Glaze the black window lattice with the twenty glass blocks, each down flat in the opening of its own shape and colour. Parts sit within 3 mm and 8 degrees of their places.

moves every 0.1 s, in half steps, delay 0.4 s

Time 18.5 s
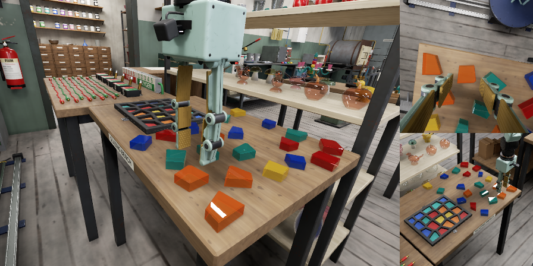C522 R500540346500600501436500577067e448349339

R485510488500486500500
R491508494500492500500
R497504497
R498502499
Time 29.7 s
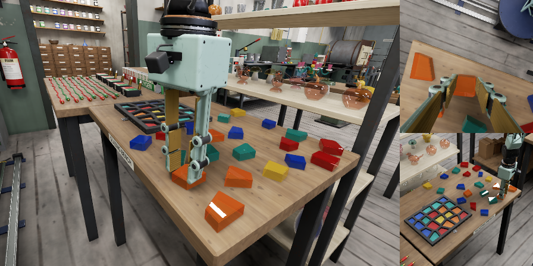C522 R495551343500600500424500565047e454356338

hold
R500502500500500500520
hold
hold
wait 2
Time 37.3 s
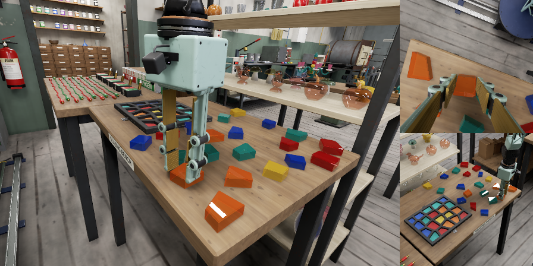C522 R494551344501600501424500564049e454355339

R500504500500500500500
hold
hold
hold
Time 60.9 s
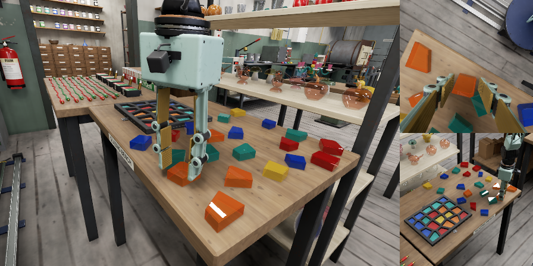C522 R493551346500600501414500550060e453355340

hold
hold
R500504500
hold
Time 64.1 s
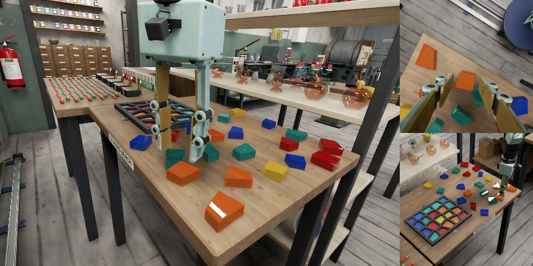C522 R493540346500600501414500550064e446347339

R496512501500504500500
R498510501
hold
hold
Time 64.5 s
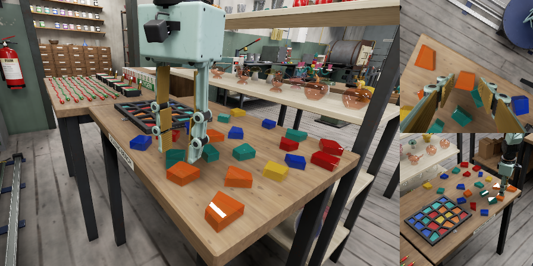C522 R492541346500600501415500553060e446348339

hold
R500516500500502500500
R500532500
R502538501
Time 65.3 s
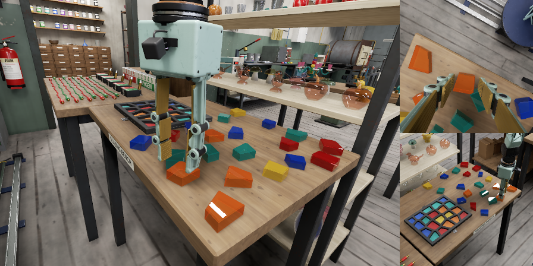C522 R492549346500600500416500555060e451353340

hold
hold
R500500500500500500485
hold
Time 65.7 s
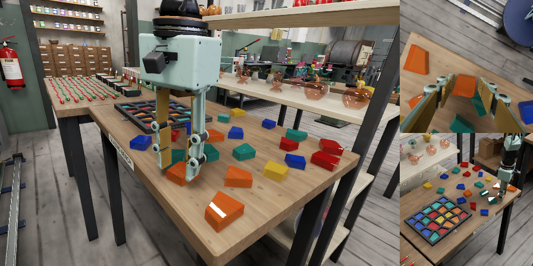C522 R492551346500600500416500555060e453355340

hold
hold
hold
hold
hold
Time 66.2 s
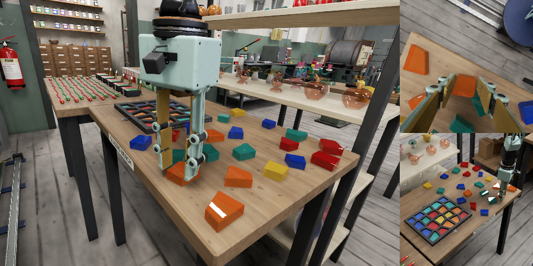C522 R492551346500600500416500555049e453355340

R500504500500500500497
hold
hold
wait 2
R500500500
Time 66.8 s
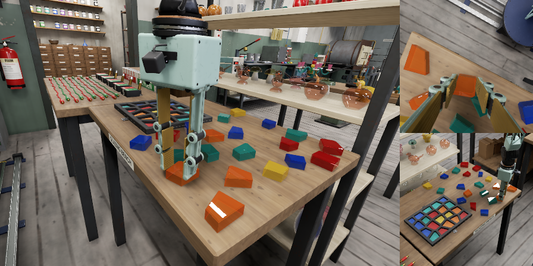C522 R492551346501600501416500555047e453355340

hold
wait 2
R500502500500500500514
hold
hold
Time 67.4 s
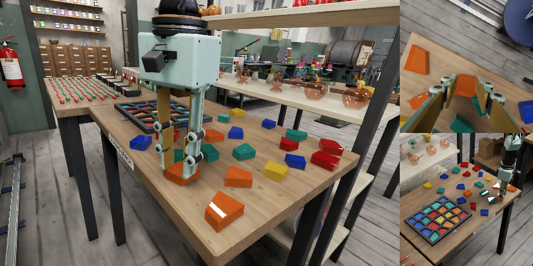C522 R492550346501600501416500555045e453354340

hold
hold
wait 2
R500488500
R500470500
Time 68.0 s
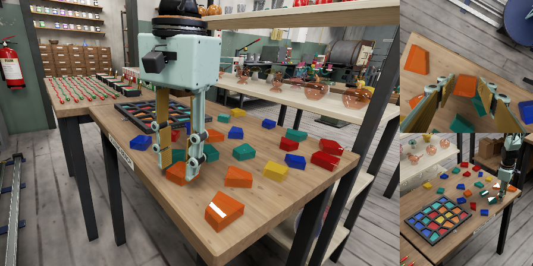C522 R492551346501600501416500555059e453355340

R498452501
R498446501499500502500
R500462500
hold
R502500501
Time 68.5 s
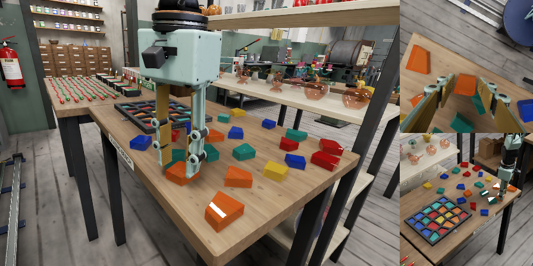C522 R492545346501600501416500555059e449350340

R500500500
hold
hold
R500504500500498500504
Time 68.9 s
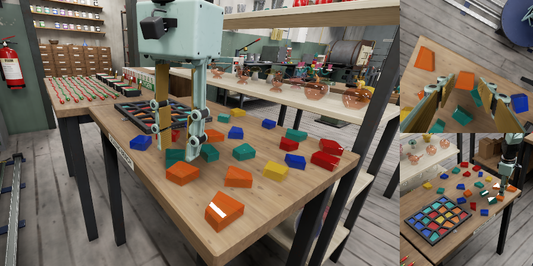C522 R492540346500600500416500555059e445347339

R500506500500494500500
R500508500500492500500
R500510500500490500500
R500510500500492500500
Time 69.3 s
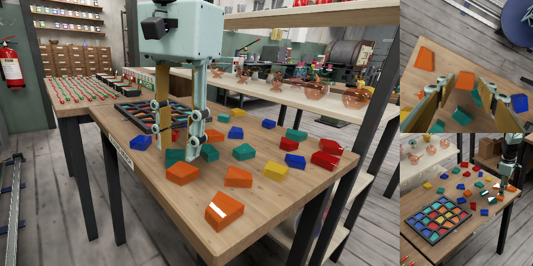C522 R492540346500600500416500555059e445347339

R500510500500494500500
hold
R500502500
hold
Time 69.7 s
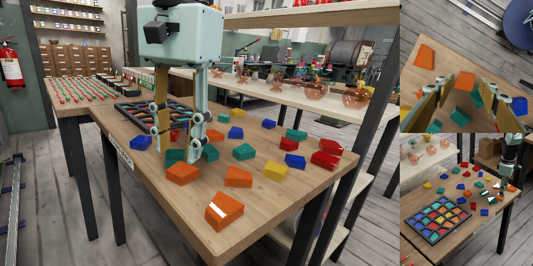C522 R492542346500600500413500549063e447348340

hold
R500516500
R500532500
R502538501
R500530500500500500497
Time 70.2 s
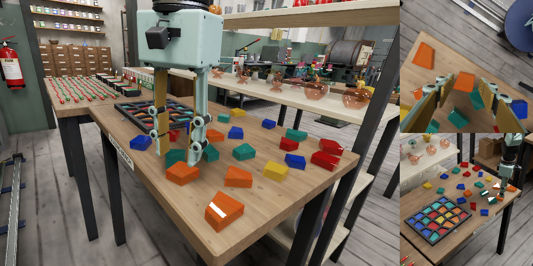C522 R492543346500600500412500547063e447349340

R500520500
R500512500
hold
hold
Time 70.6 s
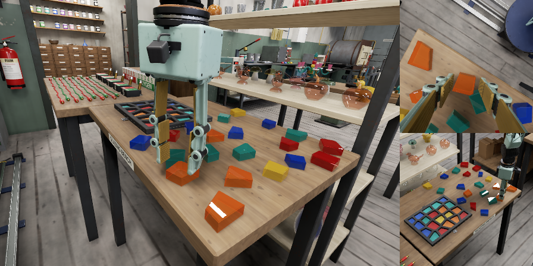C522 R492549346500600500412499547062e452354340

hold
R500500500500500500485
hold
hold
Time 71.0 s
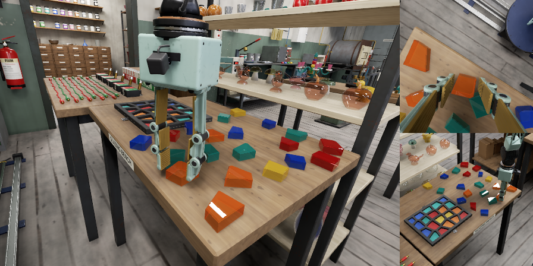C522 R492551346500600500412500547060e453355340

hold
hold
hold
hold
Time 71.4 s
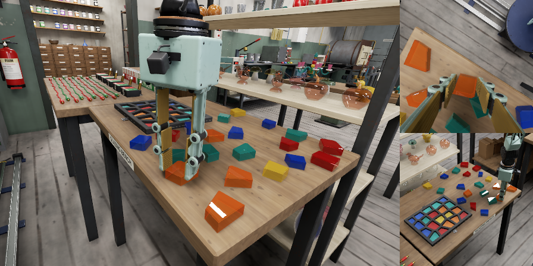C522 R492550346500600500412500548047e453355340

hold
R500500500
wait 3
R500500500
hold
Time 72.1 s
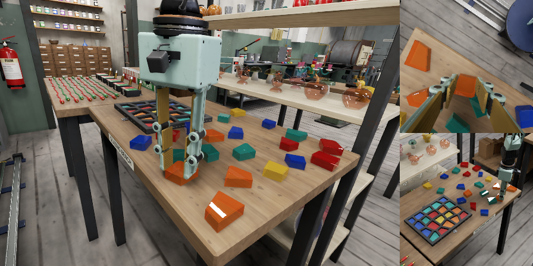C522 R492550346500600500412500548045e453355340

hold
hold
R500500500500500500518
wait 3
R500496500
R500482500
R500466500
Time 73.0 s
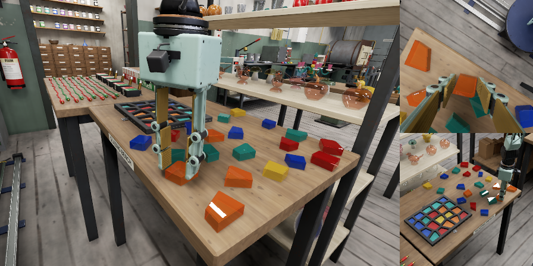C522 R492550346500600500412500547063e453355340

R500450500
R500450500
R498470499
R500492500
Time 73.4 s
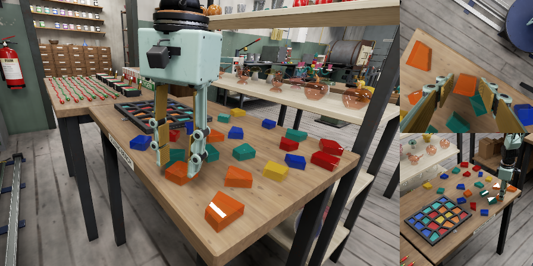C522 R492545346500600500412500547063e450352340

hold
hold
R500502500
R499506502
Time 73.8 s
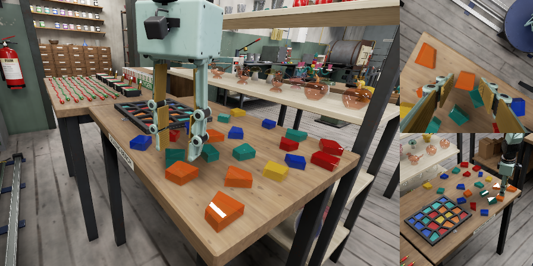C522 R492540346500600500412500547063e445347339

R499508502500498500500
R498512501500496500500
R498512501
R499510502
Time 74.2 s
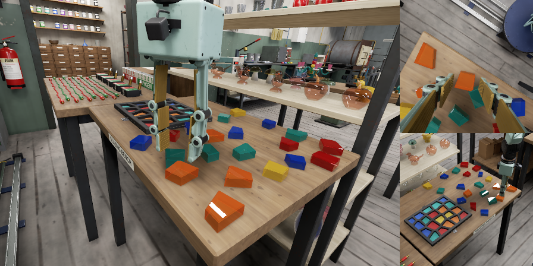C522 R492540346500600500412500547063e446347339

R500504500
hold
hold
hold
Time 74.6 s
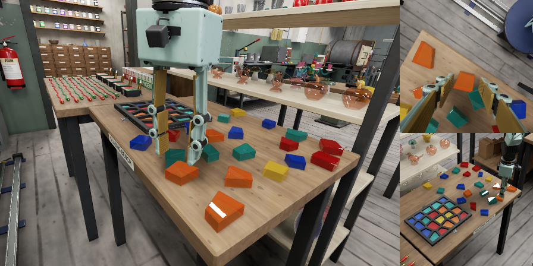C522 R491543346500600500411500546063e447349340

R500516500
R500532500
R502538501
R500530500500500500497
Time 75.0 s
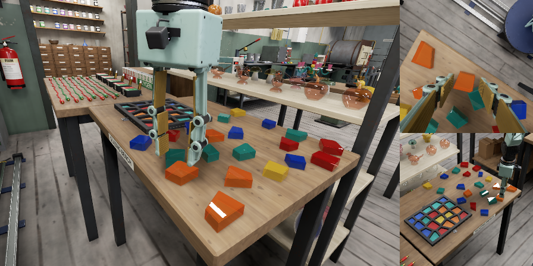C522 R491543346500600500411500546063e447349340

R500520500
R500512500
hold
hold
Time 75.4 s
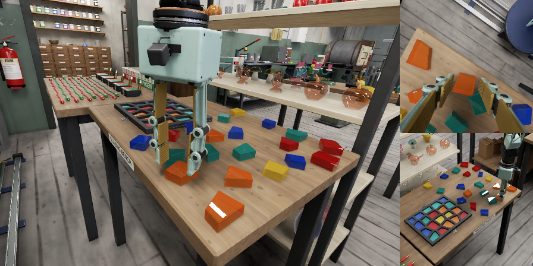C522 R491549346499600500411499546063e452354340

hold
R500500500500500500485
hold
hold
hold
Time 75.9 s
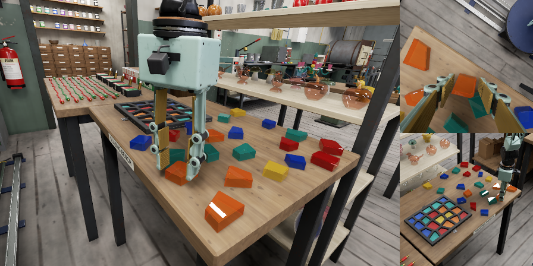C522 R491551346500600500411500546060e453355341

hold
hold
R498504499500500500515
hold
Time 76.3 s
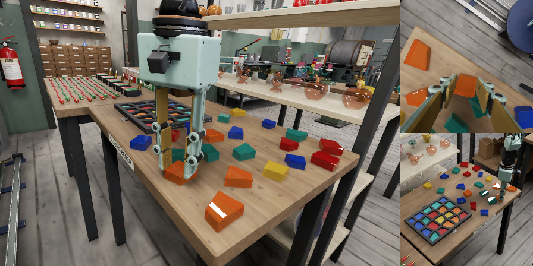C522 R492551346500600500411500546048e453355341

hold
R500504500
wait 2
R500490500
R500470500
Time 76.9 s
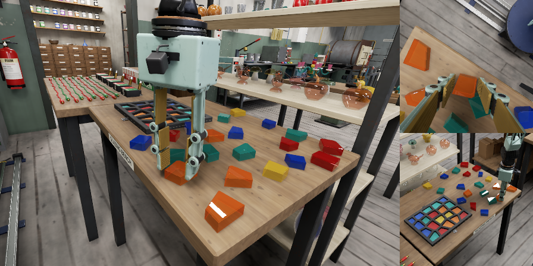C522 R491551346500600501411500546063e453355341

R500452500
R500444500
R500458500
R500480500
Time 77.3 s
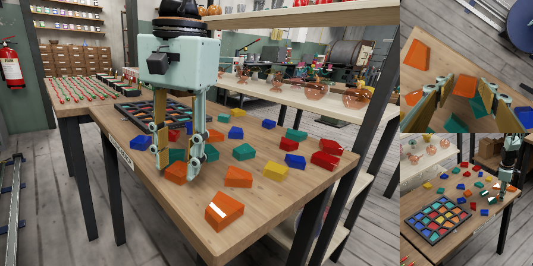C522 R491548346500600501411500546063e451353340

hold
hold
hold
R500502500
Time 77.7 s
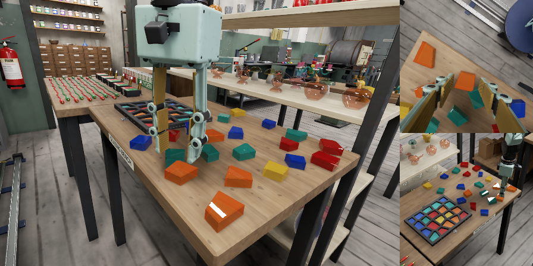C522 R491540346500600501411500546063e445347340

R500506500500498500500
R498508501
R498510501500498500500
R498510501
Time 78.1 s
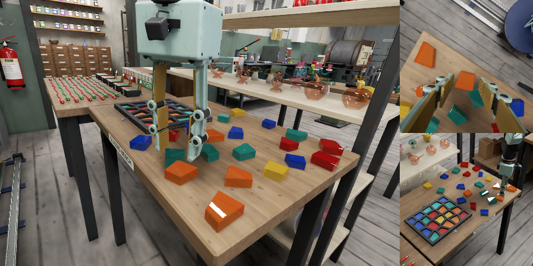C522 R491540346500600500411500546063e445347340

R500510500
R500506500
hold
hold
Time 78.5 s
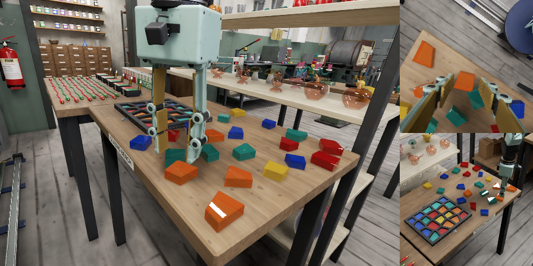C522 R491542346500600500411500545063e447348340

R500516500
R500532500
R502538501
R500530500500500500497
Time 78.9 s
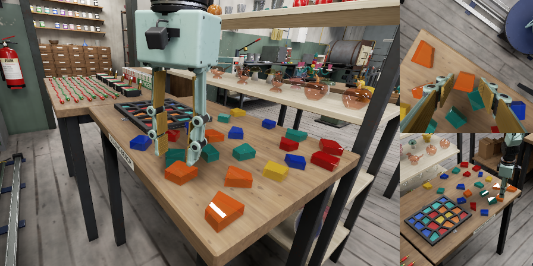C522 R491543346500600501411500545063e447349340

R500520500
R500510500
R498502499
R500502500498500499485
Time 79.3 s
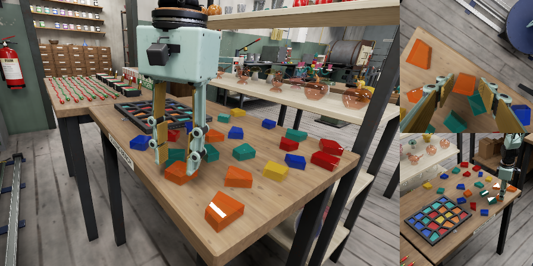C522 R491550346500600500411499545061e452354341

hold
R498502499500500500500
hold
R500504500
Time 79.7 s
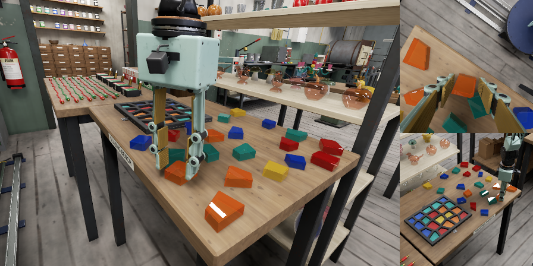C522 R491551346500600500411500545052e453355341

hold
hold
R500500500500500500500
hold
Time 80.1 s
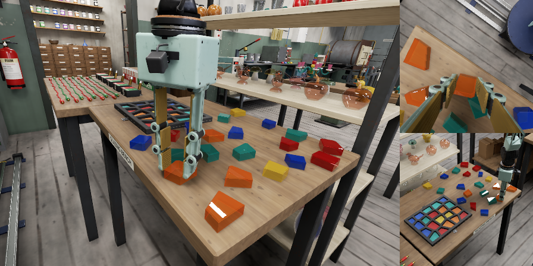C522 R491551346500600500411500545047e453355341

hold
hold
R500500500
hold
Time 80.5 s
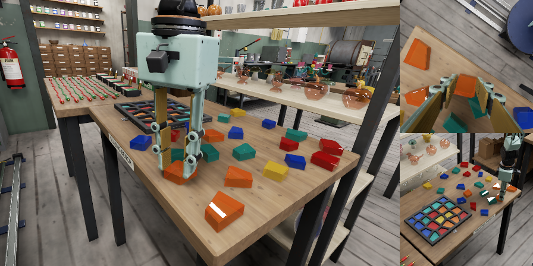C522 R491550346500600500411500545045e452354341

hold
hold
hold
R500500500500500500518
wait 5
R500492500
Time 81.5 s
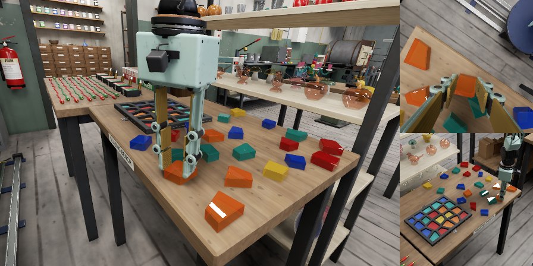C522 R491550346500600500411500545057e452354341

R500476500
R498458499
R498448499
R500458500
R500480500
